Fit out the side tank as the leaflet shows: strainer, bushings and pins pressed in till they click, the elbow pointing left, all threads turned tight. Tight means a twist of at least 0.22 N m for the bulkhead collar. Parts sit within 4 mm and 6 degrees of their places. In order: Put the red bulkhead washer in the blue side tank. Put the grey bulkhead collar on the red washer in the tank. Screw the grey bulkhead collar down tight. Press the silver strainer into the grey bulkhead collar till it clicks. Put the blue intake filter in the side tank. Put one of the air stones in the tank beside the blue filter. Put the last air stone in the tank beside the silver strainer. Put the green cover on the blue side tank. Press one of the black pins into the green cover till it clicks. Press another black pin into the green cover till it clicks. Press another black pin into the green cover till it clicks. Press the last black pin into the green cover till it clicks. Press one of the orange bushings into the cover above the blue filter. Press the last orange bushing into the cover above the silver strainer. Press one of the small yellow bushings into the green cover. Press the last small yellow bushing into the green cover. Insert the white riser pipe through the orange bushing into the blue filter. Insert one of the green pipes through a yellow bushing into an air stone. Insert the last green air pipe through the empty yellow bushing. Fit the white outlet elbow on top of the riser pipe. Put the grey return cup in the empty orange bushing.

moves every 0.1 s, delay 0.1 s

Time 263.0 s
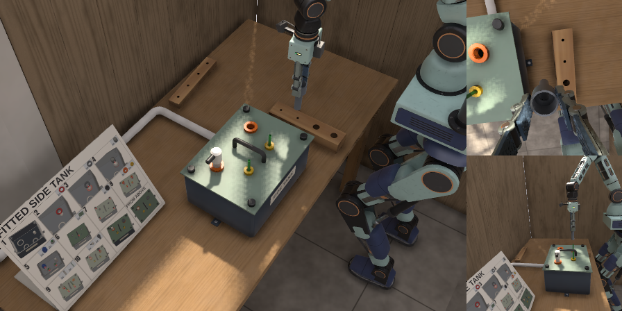C551 R547764528501600500545500589039e613637546

R452491478500497501500
R453493479500497501500
R454496480500497501500
R458498481
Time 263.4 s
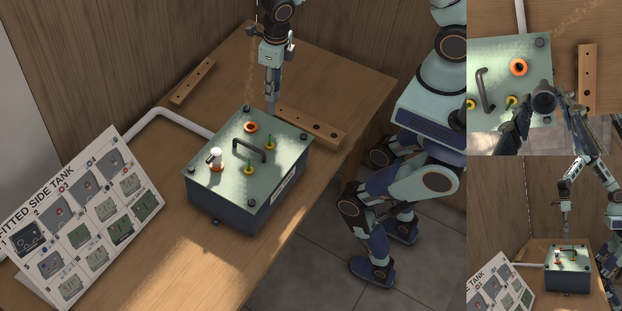C551 R526760519501600500541500591039e599644546

R467500485500498501500
R478500490
R489500496
hold
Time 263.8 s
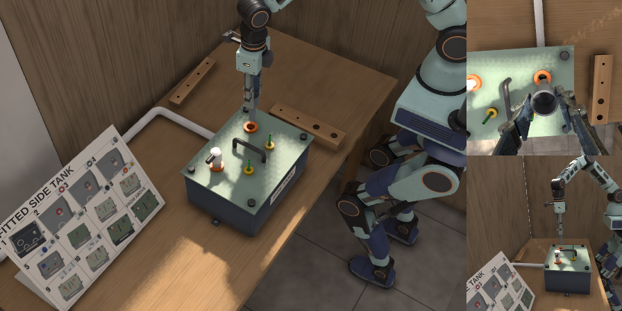C551 R514760513501600500539500592039e588652543

R500500500
hold
R500501500
R500509500
R500517499501500500500e492508502
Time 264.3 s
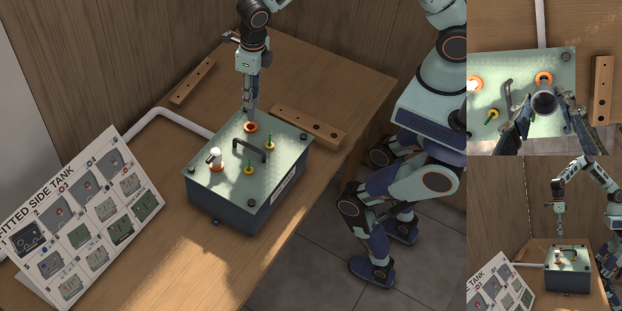C551 R513760513500600500539500592039e587653543

R499518499
R500514500
R501511500
R500510500
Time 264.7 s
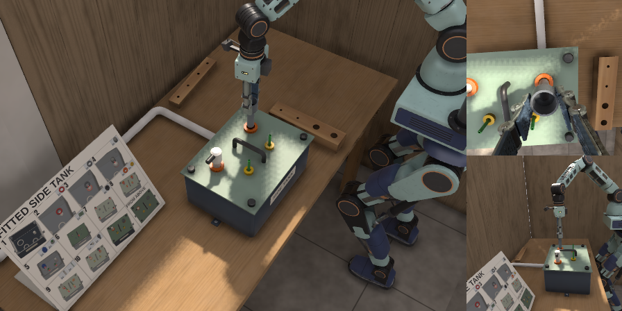C551 R513767513501600501539499592039e584656544

R500506500
hold
hold
hold
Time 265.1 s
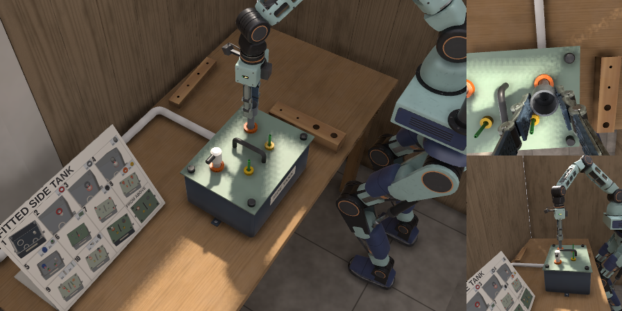C551 R514769513501600501539499592039e583657544

R500511500
R500522500
R500526500
R500522500
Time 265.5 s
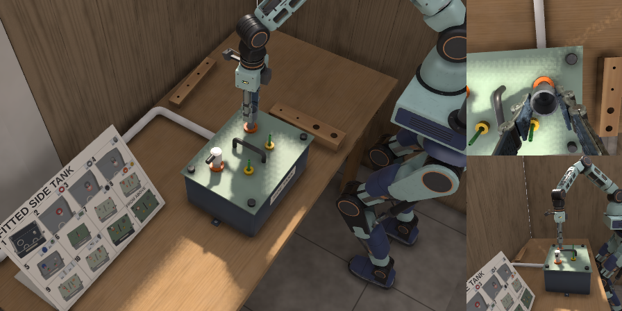C551 R513776513501600501539499592039e582659544

R500518500
R500514500
R500512500
R500510500
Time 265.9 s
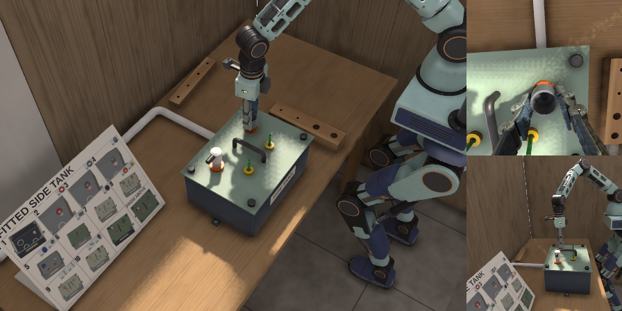C551 R513783513501600501539499592039e579662543

R500506500
hold
hold
R501501500500500500514
hold
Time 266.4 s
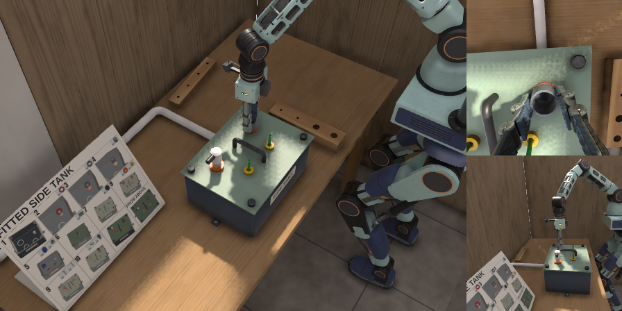C551 R513785513500600500539499592039e578663543

hold
hold
hold
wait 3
R500488500
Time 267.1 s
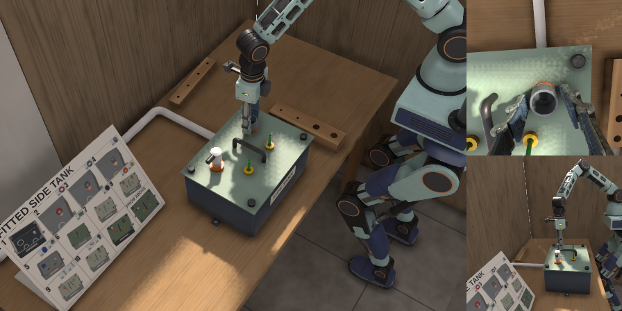C551 R514785513500600500539499592053e578663543

R502474500
R509462501
R516457502500500500527e526474505
R524455502
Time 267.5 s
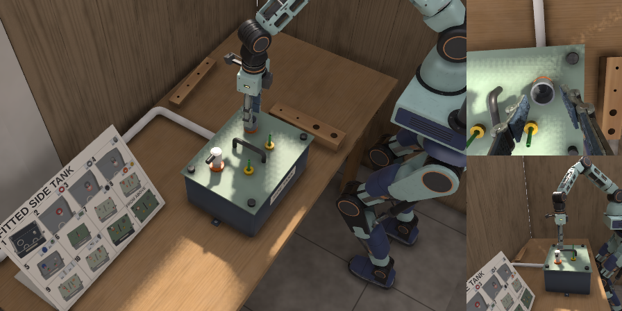C551 R515776513500600500539500592053e582658543

R530458503
R534462502
R533468502499500499500
R526476502
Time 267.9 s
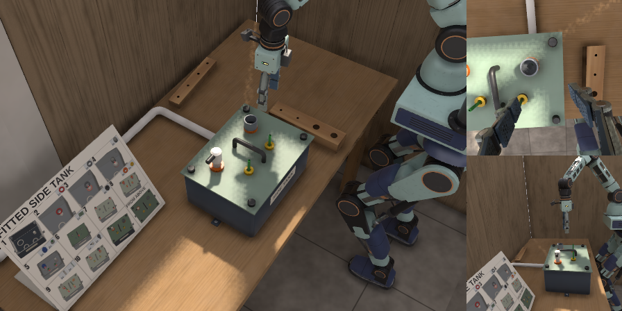C551 R527757514499600501539500592080e598644544

R519485502
R510493501
hold
hold
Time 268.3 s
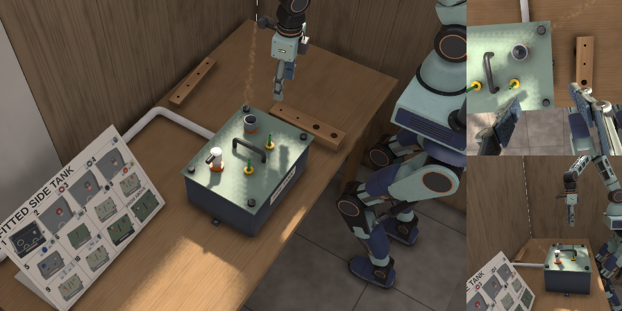C551 R536750515500600500539500592080e609638542

hold
hold
hold
hold
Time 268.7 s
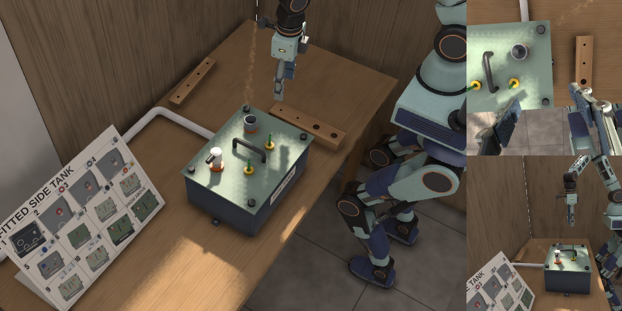C551 R536750515500600500539500592080e608638542

hold
hold
hold
hold
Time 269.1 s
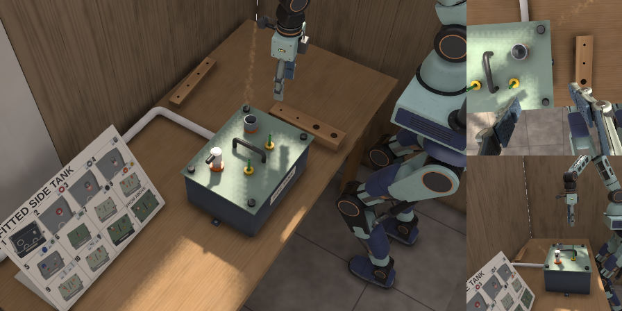C551 R536750515500600500539500592080e608638542

hold
hold
hold
hold
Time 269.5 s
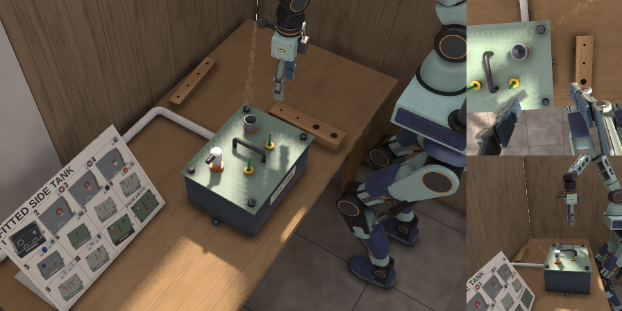C551 R536750515500600500539500592080e608638542

done
